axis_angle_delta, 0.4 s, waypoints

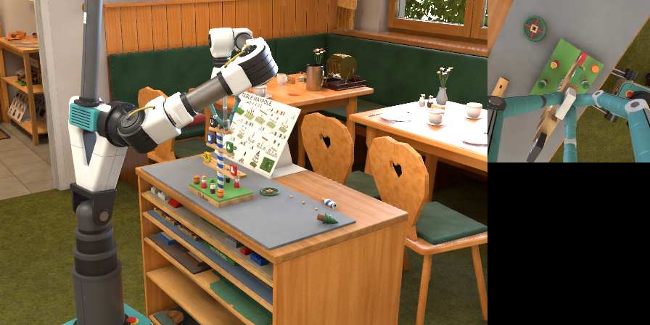R 479 -133 1052, 5 -1 -100, -98 18 -5, 7, tips 0 -13 199, 7 6 198, -6 6 197. Base. Camera -986 -1655 1628, 68 66 -32, 70 -72 0

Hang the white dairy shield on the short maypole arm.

position: -0.1 0.0 -0.9; gripper: 0.0; thumb: 0.0 0.6 -0.2; index: -0.2 -0.4 -0.1; middle: 0.2 -0.5 -0.1
